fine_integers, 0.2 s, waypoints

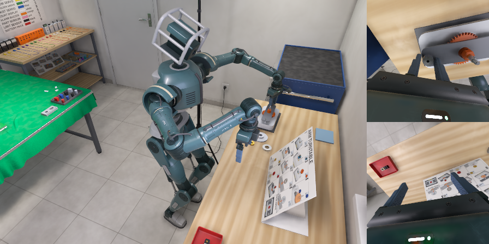R 487 -252 316, 0 0 -100, 0 100 0, 110. L 439 504 86, -1 0 -100, -36 -93 0, 33. Base. Camera 669 -992 1037, -42 67 -61, 86 51 -3
48687,-25162,31635,-4,31411,5,11000,43947,50426,8564,-30852,5800,204,3328,0,0,0

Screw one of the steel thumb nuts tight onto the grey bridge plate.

48695,-25157,31651,-4,31408,7,11000,43986,50404,8561,-30074,8954,198,1428,-2,-7,3
